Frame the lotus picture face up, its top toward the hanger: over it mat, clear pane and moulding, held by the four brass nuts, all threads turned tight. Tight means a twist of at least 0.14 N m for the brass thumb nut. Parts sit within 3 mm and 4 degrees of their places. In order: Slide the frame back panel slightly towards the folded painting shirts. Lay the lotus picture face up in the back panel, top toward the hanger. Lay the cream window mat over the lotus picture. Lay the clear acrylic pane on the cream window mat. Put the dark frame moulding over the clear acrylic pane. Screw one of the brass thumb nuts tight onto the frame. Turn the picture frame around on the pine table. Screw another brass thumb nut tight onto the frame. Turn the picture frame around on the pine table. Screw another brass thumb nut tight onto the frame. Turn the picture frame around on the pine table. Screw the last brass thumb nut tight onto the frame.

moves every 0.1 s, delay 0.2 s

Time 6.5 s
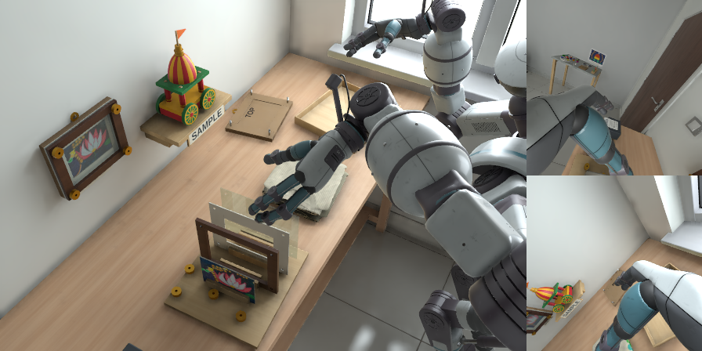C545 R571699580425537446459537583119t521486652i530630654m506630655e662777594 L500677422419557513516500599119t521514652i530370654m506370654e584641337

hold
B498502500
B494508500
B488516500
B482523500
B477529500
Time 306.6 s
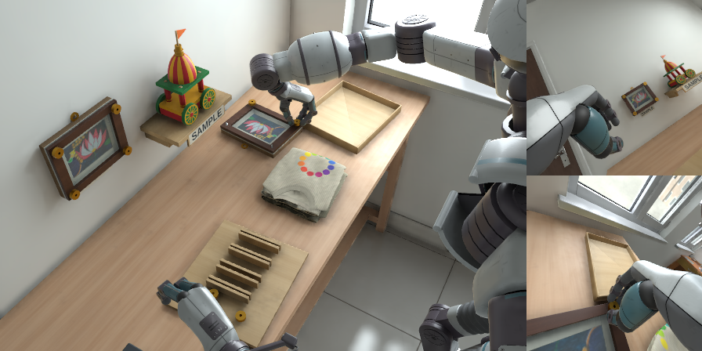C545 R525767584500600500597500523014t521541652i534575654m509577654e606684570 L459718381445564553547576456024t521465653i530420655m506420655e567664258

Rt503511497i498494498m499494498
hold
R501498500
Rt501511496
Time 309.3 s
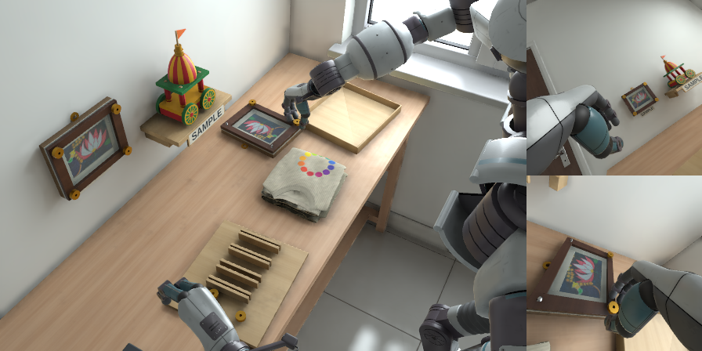C545 R526766584502600501440500580036t522530653i533586654m509586654e644667583 L459718381445564553547577456024t521465653i530420655m506420655e567664258

R500500501498465501500
R500499501499471501500e504486501
R500499501499477501500e497482501
R500499502499480501500
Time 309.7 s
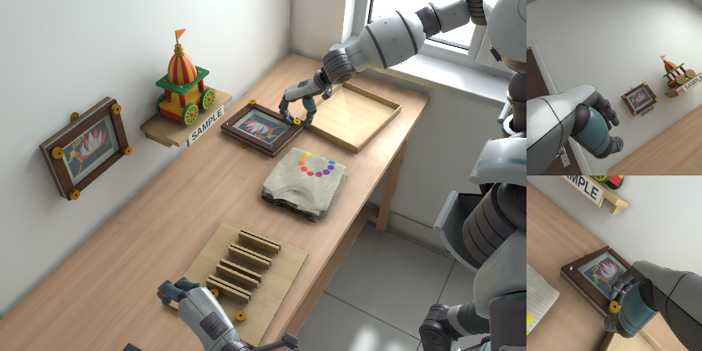C545 R526766584501600501406501534036t522530653i533586654m509586654e653661584 L459718381445564553547577456024t521465653i530420655m506420655e567664258

R499499502499481500500
R500501501499482500500
R499500501499482500500
R500500501499480500500e500514500
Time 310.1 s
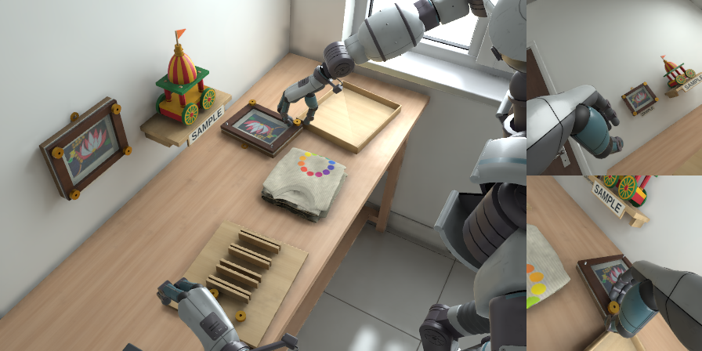C545 R526766584500600501400500505036t522530653i533586654m509586654e651655584 L459718381445564553547576456024t521465653i530420655m506420655e567663258

R499499500499479500500e503525499
R501500500499479500500e504529498
R499498501500479501500e500526497
R500501500500477500500e495527496
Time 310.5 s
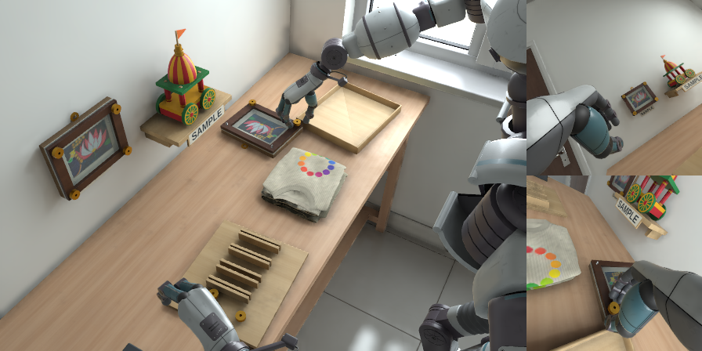C545 R526766584500600500403501477036t522530653i533586654m509586654e651660584 L459718381445564553547576456024t521465653i530420655m506420655e568664258

R499500500500470500500e487533495
R499501501500462500500e476535494
R499502501500455500500
R499500501500449499500
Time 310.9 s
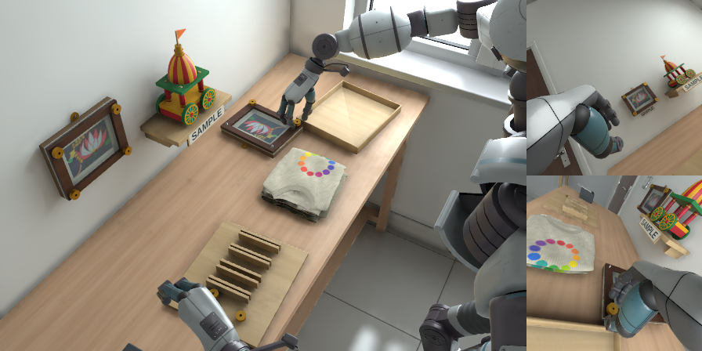C545 R526765584500600500419500441036t522530653i533586654m509586654e649672582 L459718381445564553547576456024t521465653i530420655m506420655e567663258

R499500500500451499500e444507492
R498500500500460499500
R498500501501473498500
R500504500501487498500
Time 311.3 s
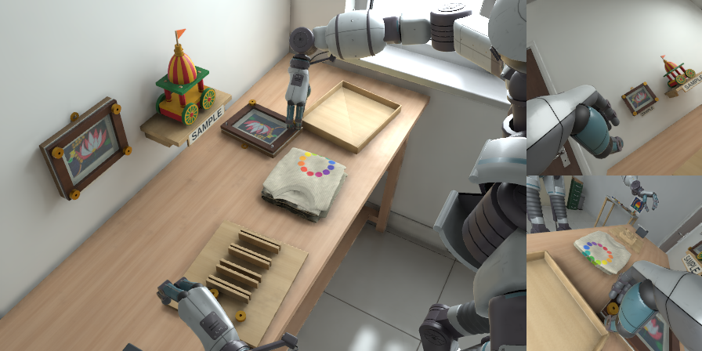C545 R526766584498600499475499403036t522530653i533586654m509586654e631680579 L459718381445564553547576456024t521465653i530420655m506420655e567664258

R500504501
hold
hold
hold
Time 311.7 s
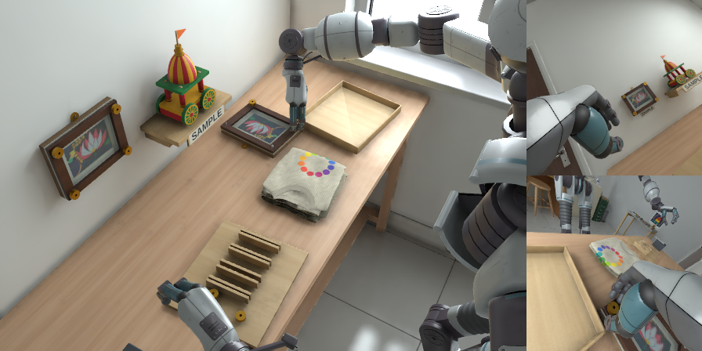C545 R526767584500600499492499400036t522530653i533586654m509586654e623681577 L459718381445564553547576456024t521465653i530420655m506420655e567664258

hold
hold
R500501500
R500502501
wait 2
R500500500m500498500
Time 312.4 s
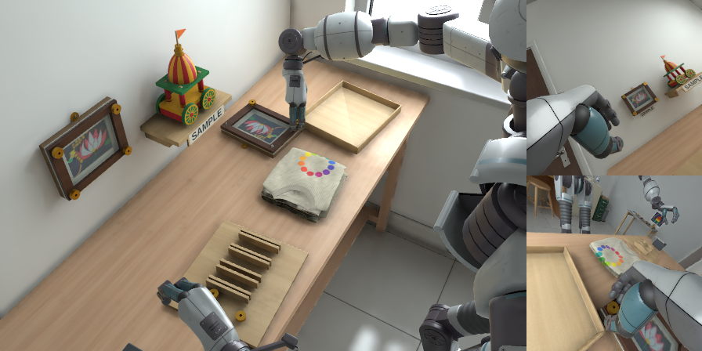C545 R526767584500600500492500400036t522530653i533586654m509587654e622681577 L459718381445564553547577456024t521465653i530420655m506420655e567664258

R500499501501501500500t500504500i500496500m500495500
Rt500507500i500493500m500492500
R500499501500501500500t500510500i500490500m500490500
R500499500500501500500t499509500i500496500m500495500
R500500500500503500500t499502500i500496500m500495500
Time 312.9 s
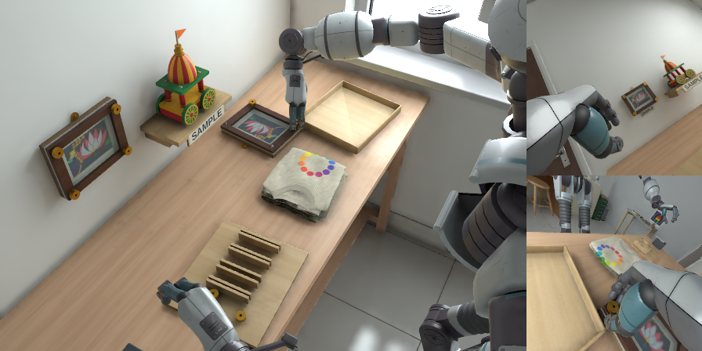C545 R526767585500600500491500400029t522533653i533582654m509582654e623681577 L459718381445564553547576456024t521465653i530420655m506420655e567664258

R500500500500509500500i500499500m500499500
R500500500500518500500t501508498i499495499m499495498e519497505
R501500500500533500500t502517495i499492497m499492496
R501500500500546500500t503519494i499491497m499491496e551493508
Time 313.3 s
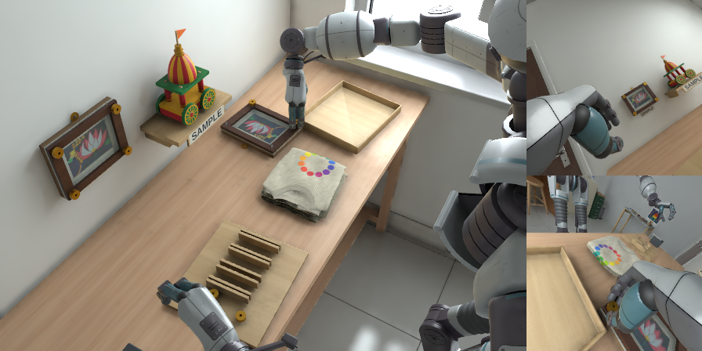C545 R525767585500600500485500401019t521537653i534578655m509576655e624681577 L459718381445564553547576456024t521465653i530420655m506420655e567664258

R502500500500550501500t502519494i499489497m500491497
R501500499500548502500e547480507
R500500498500541502500e532471507
R500500499500532501500e519470505
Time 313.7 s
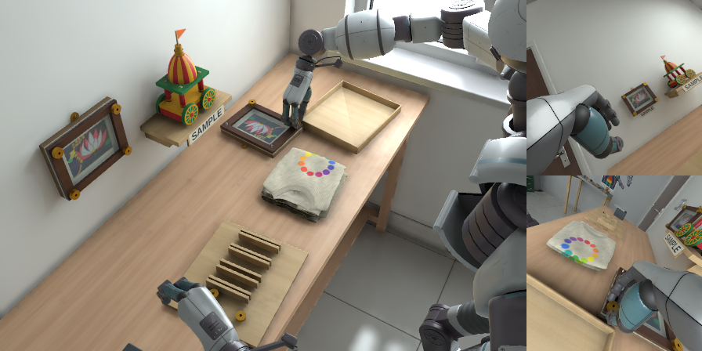C545 R526767585502600501433502426015t522540652i534577654m509574654e642678580 L459718381445564553547577456024t521465653i530420655m506420655e567664258

R500500499500526501500e511472504
R501500500500524501500e504471504
R502500500500523501500
R501500500500521500500e501479501
